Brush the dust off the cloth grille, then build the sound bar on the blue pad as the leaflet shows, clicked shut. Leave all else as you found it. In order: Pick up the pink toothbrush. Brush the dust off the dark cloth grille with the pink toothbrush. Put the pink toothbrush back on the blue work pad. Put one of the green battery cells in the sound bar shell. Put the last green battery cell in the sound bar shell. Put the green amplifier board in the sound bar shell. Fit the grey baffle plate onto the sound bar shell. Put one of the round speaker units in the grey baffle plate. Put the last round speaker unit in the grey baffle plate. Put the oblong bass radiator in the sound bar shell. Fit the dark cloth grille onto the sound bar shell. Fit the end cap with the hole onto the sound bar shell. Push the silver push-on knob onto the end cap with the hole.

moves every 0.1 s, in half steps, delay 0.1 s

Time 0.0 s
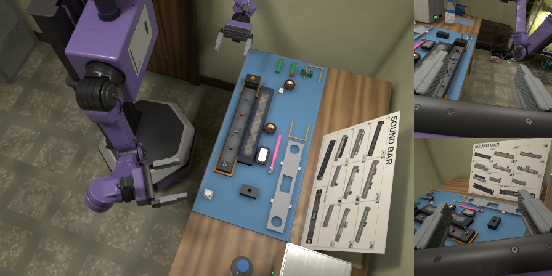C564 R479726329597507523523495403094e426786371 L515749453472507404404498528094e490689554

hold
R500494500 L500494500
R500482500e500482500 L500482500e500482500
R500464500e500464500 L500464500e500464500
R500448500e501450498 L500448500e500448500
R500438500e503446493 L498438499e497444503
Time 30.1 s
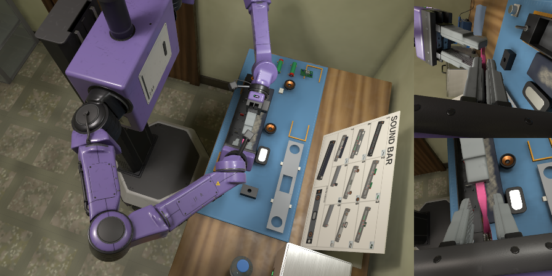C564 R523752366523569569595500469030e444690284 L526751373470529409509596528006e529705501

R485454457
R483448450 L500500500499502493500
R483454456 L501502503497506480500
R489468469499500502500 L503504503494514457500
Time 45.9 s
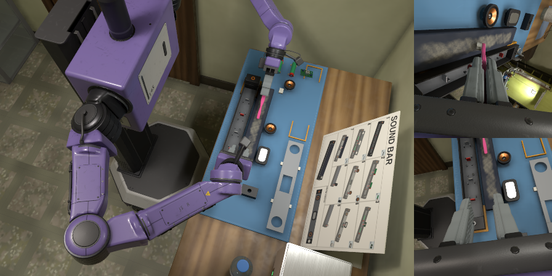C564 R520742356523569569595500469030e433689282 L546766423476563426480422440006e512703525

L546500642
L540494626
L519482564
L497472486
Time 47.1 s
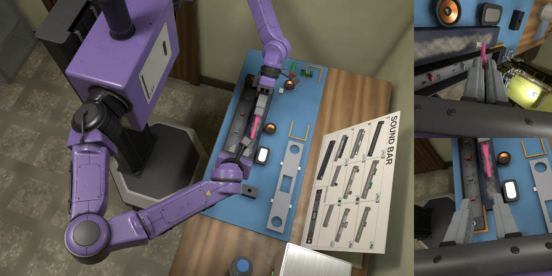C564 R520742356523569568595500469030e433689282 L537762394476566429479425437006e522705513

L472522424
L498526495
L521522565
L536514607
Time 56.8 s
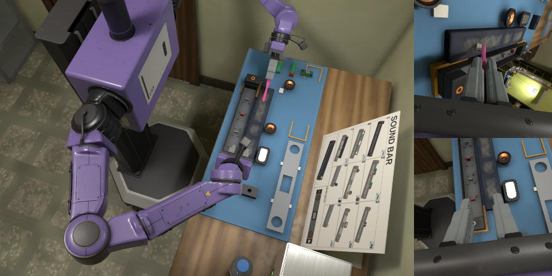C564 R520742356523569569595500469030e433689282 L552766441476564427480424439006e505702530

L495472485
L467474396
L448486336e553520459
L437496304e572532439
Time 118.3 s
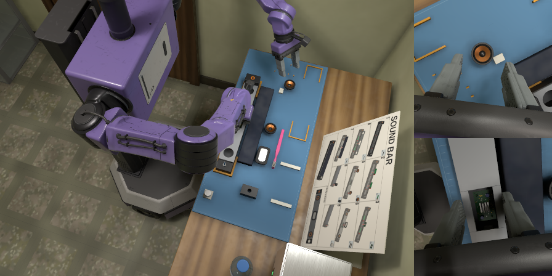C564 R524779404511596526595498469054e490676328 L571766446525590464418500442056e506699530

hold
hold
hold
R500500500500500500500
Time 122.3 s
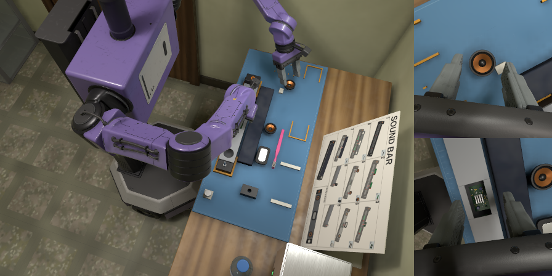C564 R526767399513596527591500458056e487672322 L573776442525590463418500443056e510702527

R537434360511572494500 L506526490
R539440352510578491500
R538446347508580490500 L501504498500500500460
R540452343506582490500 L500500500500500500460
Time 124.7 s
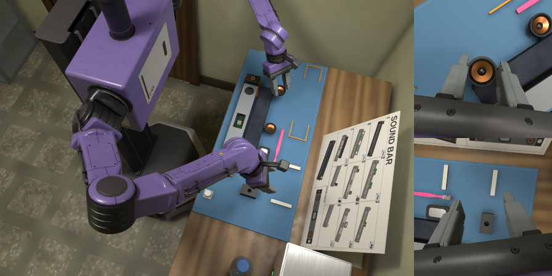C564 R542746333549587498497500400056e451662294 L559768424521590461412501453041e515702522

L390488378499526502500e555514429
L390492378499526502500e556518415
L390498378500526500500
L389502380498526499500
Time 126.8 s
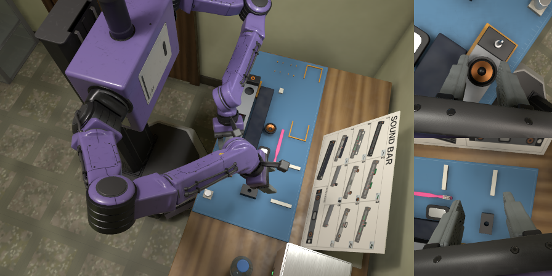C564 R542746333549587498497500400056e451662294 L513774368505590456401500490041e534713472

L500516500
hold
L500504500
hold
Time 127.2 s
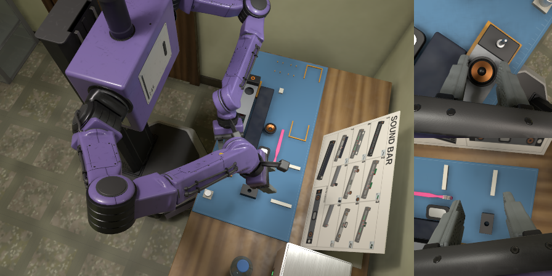C564 R542746333549587498497500400056e451662294 L513777368505589456401500490041e534715472

hold
L500502500500500500510
L500502500500500500509
hold
hold
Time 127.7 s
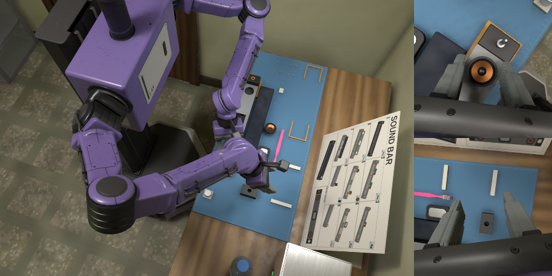C564 R542746333549587498497500400056e451662294 L513777368505590456401500490050e534715472

L500492500
L499480502
L509462510500496500500
L521446528500490500500
R500500511 L545440555500480500532
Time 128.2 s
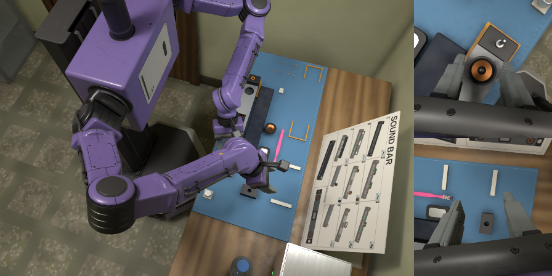C564 R542746333549587498497500400056e451662294 L513775368505590456401500489050e534713472

R501504529 L569448584500468500500
R502510564 L590458608500458500500e484474614
R504520603 L601468623501452503500e471480624
R505528636 L605474629501450503500
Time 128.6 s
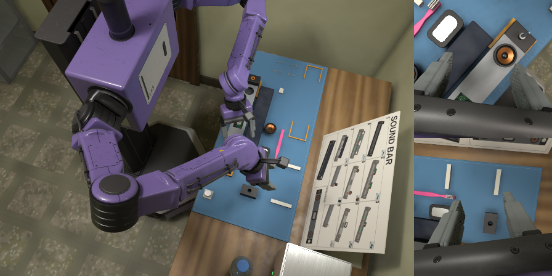C564 R543747337549587498497500400056e454662296 L523765380512589457404500473082e534707486

R505538653 L606478632502450501500
R505546659 L606482632502450501500
R504552661 L606486632500450500500
R505556657e599526611 L606490632500448500500
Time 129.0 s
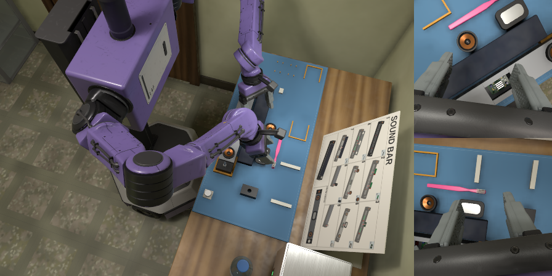C564 R544753361548588498496499400056e471661308 L541761402523590462416500446082e527704507

R505560653e589536616 L608496634502448501500
R503556631e570538604 L606500633503448499500
R501544598 L606504633503450499500
R502528559 L603506630503450499500
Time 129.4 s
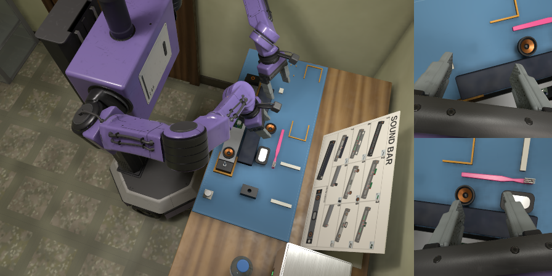C564 R545763387548588498497499400056e487666328 L560760425533590471436499423082e517701520

R501514529 L600510625500452500500
L586510608500458500500
L563510584500468500500
L539506553502480501500
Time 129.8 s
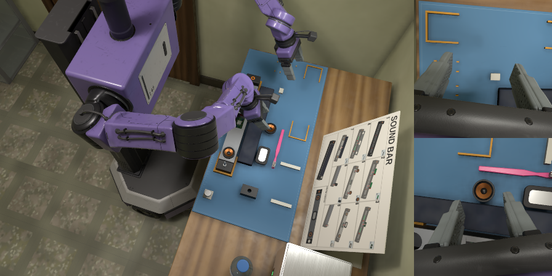C564 R545767395549587498497500400056e490669334 L577762446540590482460499408082e511699526

L518504525
hold
hold
L500500500501500498500
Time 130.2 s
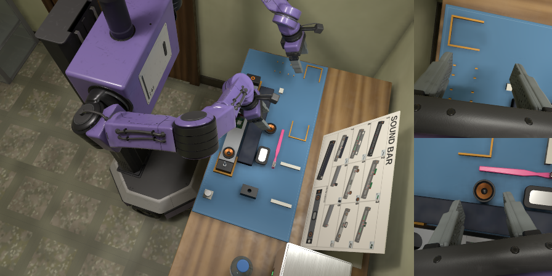C564 R545767395549587498497500400056e490669334 L582762453541590486468500405082e510699527

hold
hold
hold
R505510498
R513522499
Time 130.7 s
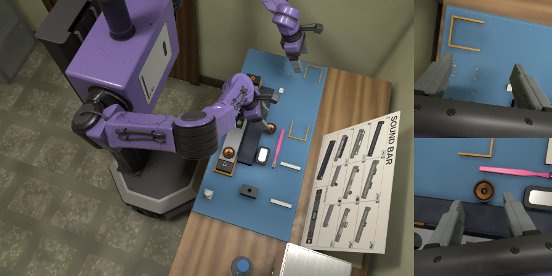C564 R545767395549587498497500400056e490669334 L582763453541590486468500405082e510699527

R524542499
R531558498
R534562496
R529554499
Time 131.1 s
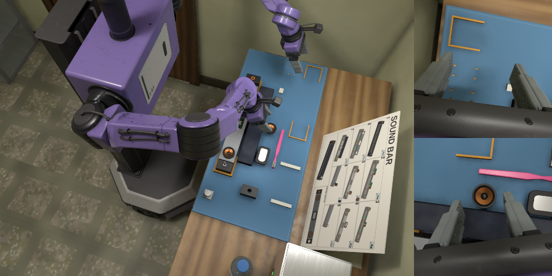C564 R548773395548587498497500400056e492674335 L582762453541590486468500405082e510699527

R522538500
R513524499
hold
hold
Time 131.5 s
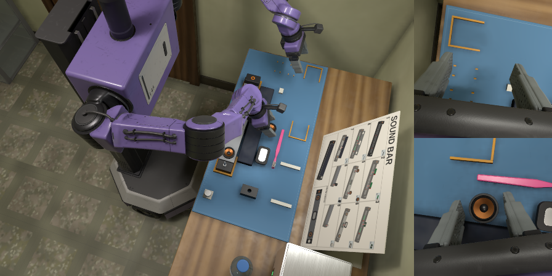C564 R553780395548588498497500400056e495681337 L582763453541590486468500405082e510699527

hold
R500500500500500500460
R500500500500500500460
R500500500500502500460
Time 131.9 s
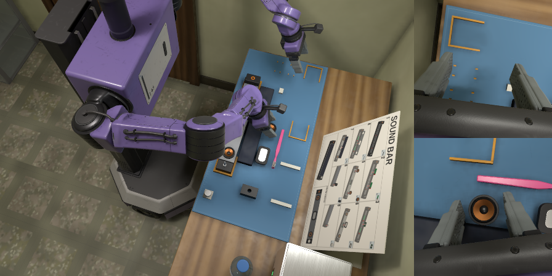C564 R553781395549587498497500400054e495681337 L582763453541590486468500405082e510699527

R500500500500500500490
R500500500500500500490
R500500500500500500490
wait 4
R498488499
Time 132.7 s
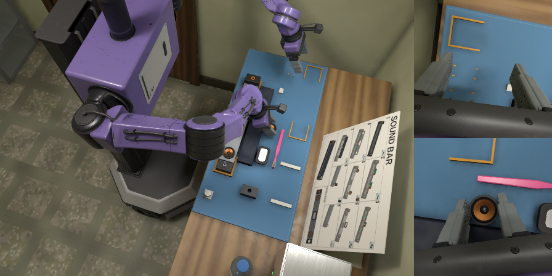C564 R553781395549587498496500400041e495681338 L582763453541590486468500405082e510699527

R497472501500498500500
R497448507500492500500
R492434519500482500500
R481440542500460500500
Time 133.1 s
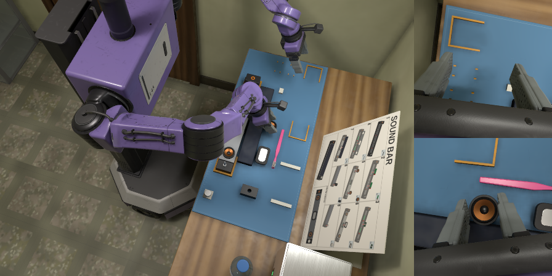C564 R553775395549587499499500400041e494678337 L582763453541590486468500405082e510699527

R469454565500438500500
R457474584500418500500e493482495
R451486594502408501500
R449496598502402501500
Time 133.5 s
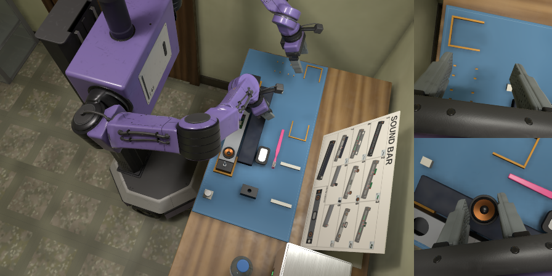C564 R547768407545587517535499407041e492673335 L582762453541590486468500405082e510699527

R447502599502402501500
R446506595502404501500
R449508589502408501500
R458508572502426501500
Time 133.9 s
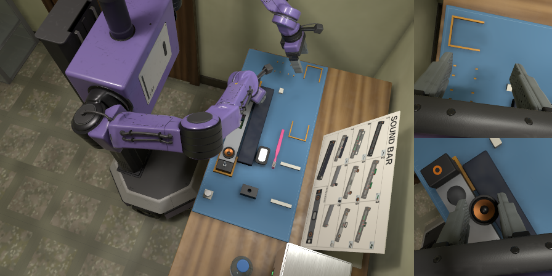C564 R538768423528588539581500441041e493675337 L582763453541590486468500405082e510699527

R469506550503448499500
R482504527503472499500
hold
R497500503500496500500
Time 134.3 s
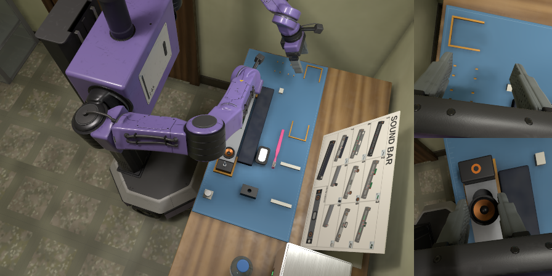C564 R533769432516587546594500467041e495682338 L582763453541590486468500405082e510699527

hold
hold
R503504508
R504510517
R504520521
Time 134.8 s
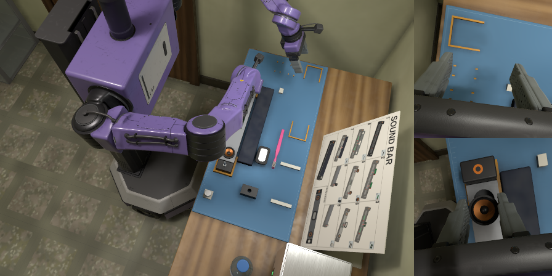C564 R533770432516587546595500468041e495682338 L582763453541590486468500405082e510699527

R506526517
R504530512
R502530505500500500500
R500524500
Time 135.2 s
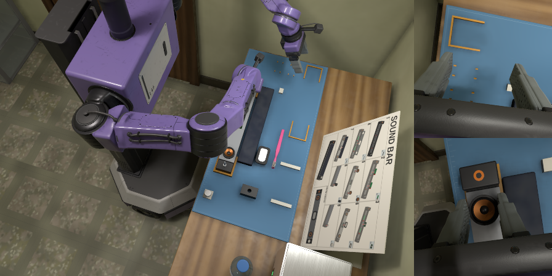C564 R534774435515587546595500468041e496686342 L582763453541590486468500405082e510699527

R498518499
hold
R500504500
hold
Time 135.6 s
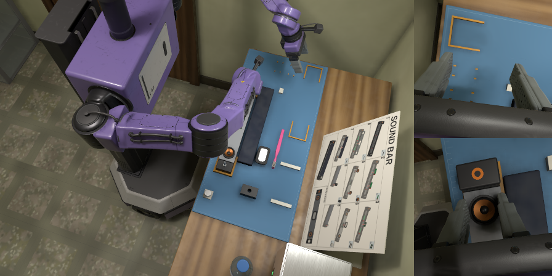C564 R534777436515587546595500468041e497688343 L582762453541590486468500405082e510699527

hold
R500502500500500500510
R500502500500500500509
hold
hold
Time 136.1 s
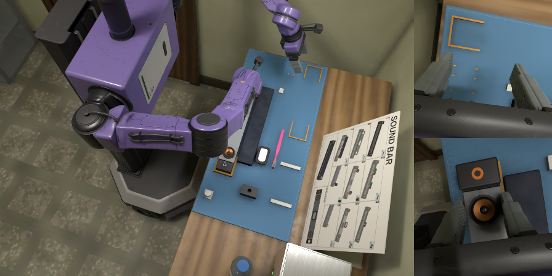C564 R534777435515587546595500468050e497688343 L582763453541590486468500405082e510699527

R500494500
R500482500
R502464490500506500500
R502448475500518500500
R504446448497536501532
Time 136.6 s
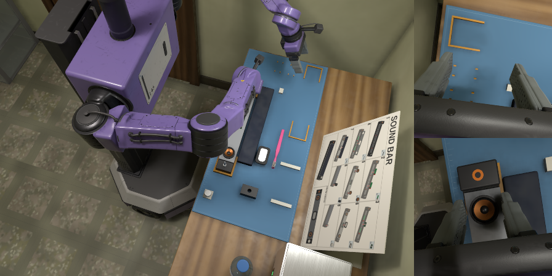C564 R534775435516587546595500468050e497686342 L582763453541590486468500405082e510699527

R506454416497560501500
R508468389497578501500
R510478375499588502500
R508486367498592504500e465444458
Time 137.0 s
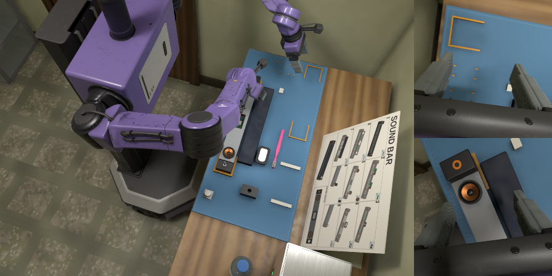C564 R535767423528588538581500441082e493674336 L582763453541590486468500405082e510699527

R507494365498594504500
R506498362497596503500
R506502362497596501500
R504506363497594501500
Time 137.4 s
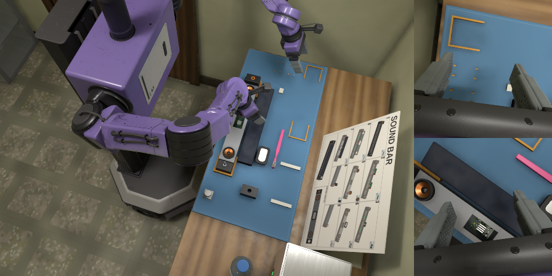C564 R537765400542589518538501407082e487666328 L582763453541590486468500405082e510699527

R502510367498592504500
R500512383498580504500
R499510413498560504500
R498508445497538501500
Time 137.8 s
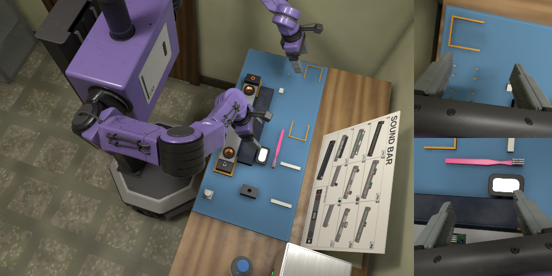C564 R537766378544589494485501401082e483665322 L582762453541590486468500405082e510699527

R498504473
hold
hold
hold
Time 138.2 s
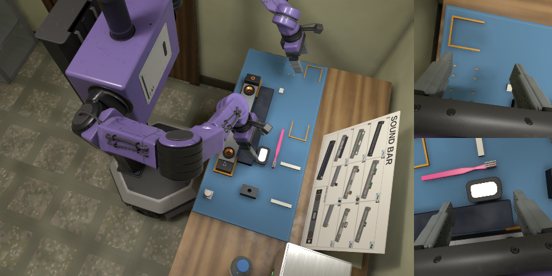C564 R537767371542590486469500405082e483665320 L582763453541590486468500405082e510699527

R505512498
R513524494
R521546491
R528560490500502500500e523538512
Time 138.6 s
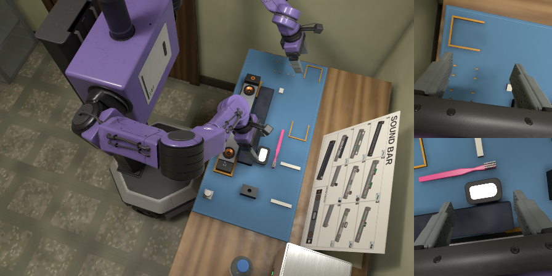C564 R538769370542590486469500405082e483666321 L582762453541590486468500405082e510699527

R528564490e524540514
R525556491
R517540494
R510524496
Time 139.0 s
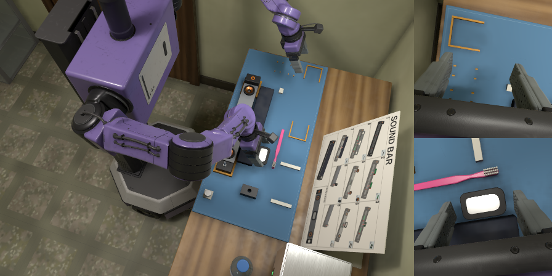C564 R543780368542590485468499405082e487673323 L582763453541590486468500405082e510699527

R505510498
hold
hold
R500500500500500500460
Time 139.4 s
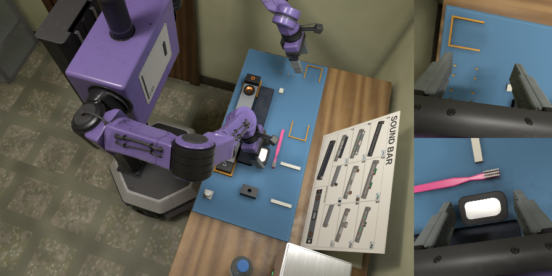C564 R544782368542590485468500405082e488676323 L582763453541590486468500405082e510699527

R500500500500500500460
R500500500500500500460
R500500500500500500490
R500500500500500500490
R500500500500500500490
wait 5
R500490500
R497476501
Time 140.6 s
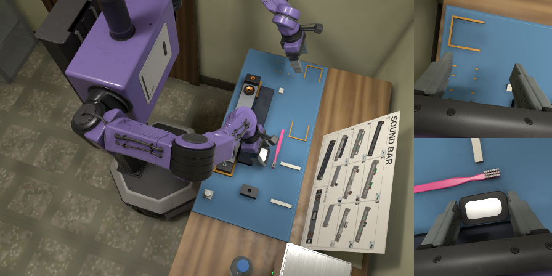C564 R544782368542590485468500405067e488676323 L582763453541590486468500405082e510699527

R494456510
R484442524498500499500
R466446553497500497500
R449458579493500495500
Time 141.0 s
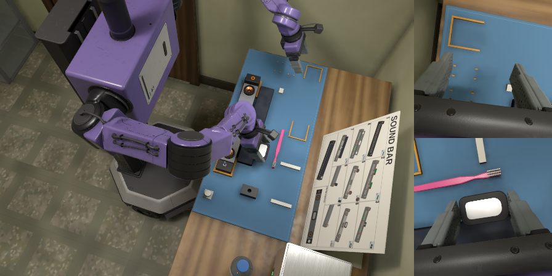C564 R542774370542589485468500405067e487672323 L582763453541590486468500405082e510699527

R433476600492498493500
R430488610490498492500
R427500611490500492500
R431504606491500494500e523502615
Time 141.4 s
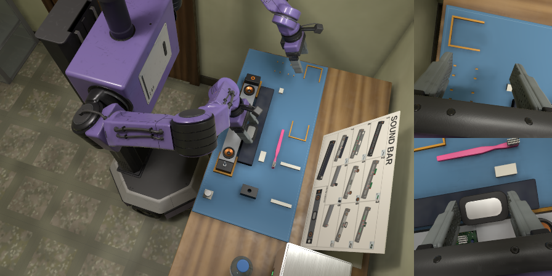C564 R531770387546587481468496405067e490667334 L582763453541590486468500405082e510699527

R444508585493500495500
R459506559
R476504531496500498500
R490502513
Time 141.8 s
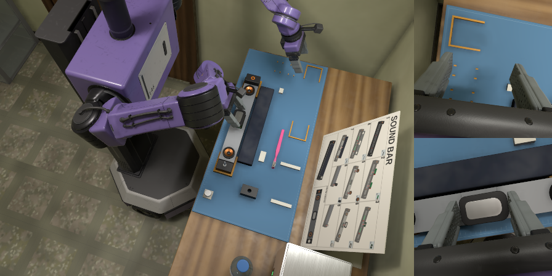C564 R522771401549584478468493405067e493668351 L582763453541590486468500405082e510699527

R498502504500500500500
R500500500
hold
R501500498
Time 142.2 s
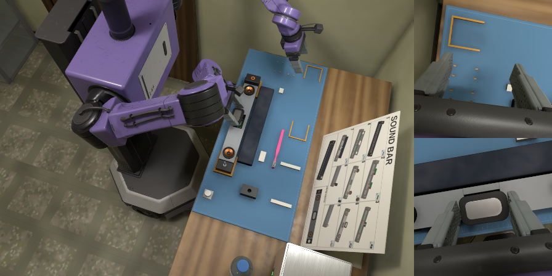C564 R522771402549584477468493405067e493668353 L582763453541590486468500405082e510699527

R507504494
R514510493
R517518490
R515522491500498500500
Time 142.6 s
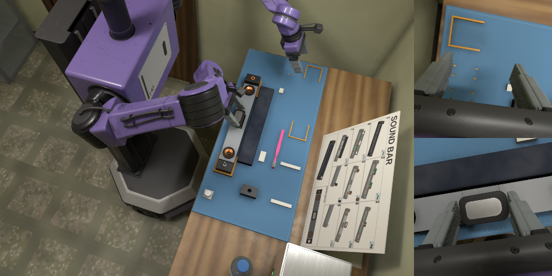C564 R523772401549584477468493405067e493668353 L582762453541590486468500405082e510699527

R508520497
R501514503
R498510506502500501500
R496506505505500504500
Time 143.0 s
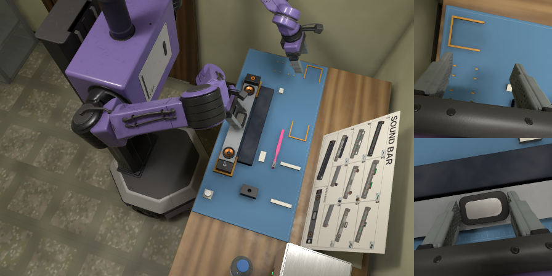C564 R524776401549584478469493405067e494671353 L582763453541590486468500405082e510699527

R498506504510500508500
R500508500514500512500
R501508498515500510500
R499506497511500509500
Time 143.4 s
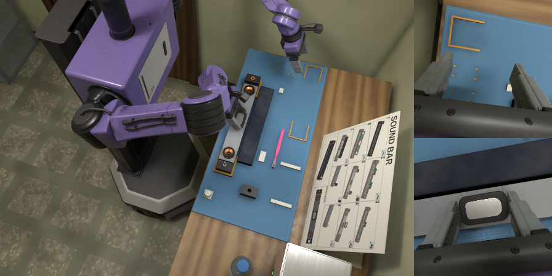C564 R524777401545588483469498405067e494672349 L582763453541590486468500405082e510699527

R499504497
hold
hold
R501502498500500500510
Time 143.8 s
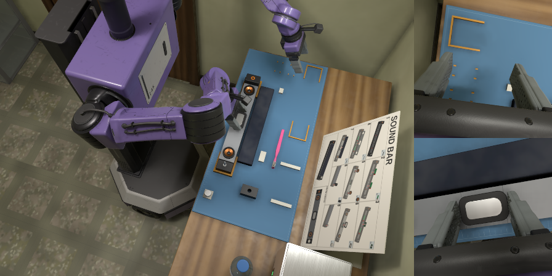C564 R524777401542590487469501405067e494674345 L582763453541590486468500405082e510699527

hold
hold
hold
R500498500 L499498497500502500460
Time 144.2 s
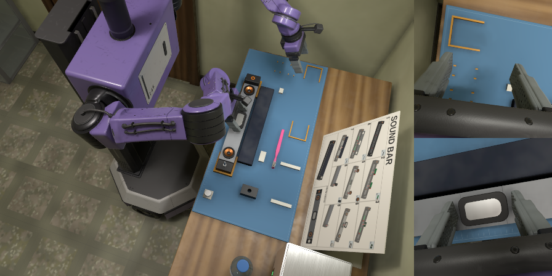C564 R524777401542590487469501405077e494674345 L582763453541590486468500405082e510699527

R498486499 L491498485500510500460e501508498
R499472497500498500500 L478500469500524500460
R501456481500488500500 L456502439499546502482
R504446458499474502491 L434502413499568502500
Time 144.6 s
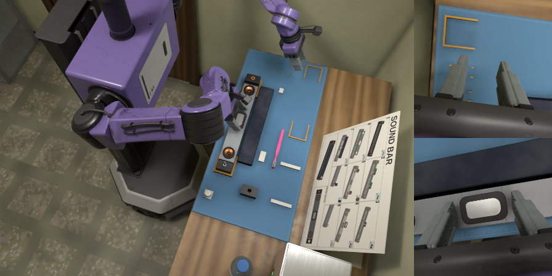C564 R524775401542590487470501405077e494672344 L580763450540590483460500408042e510700527

R508450421499450502500 L419506392501584503500
R510462390499430502500e426450362 L412510382502590501500
R508476367498416504500e404458347 L409516379502594501500
R506484362500412504500e391466359 L408520381502594501500
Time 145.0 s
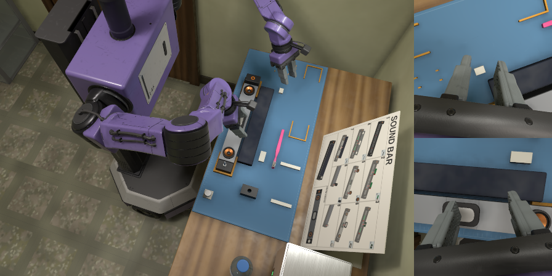C564 R526767387544590500500500400068e486665328 L567764432527591467422500438034e513700524

R505492377500420504500e400474390 L417522395501584503500
R504496394501430503500e419472435 L428522412499572502500
R503500406499438502500e437476459 L438522425499564502500
R506500410498442499500 L443522434500558500500
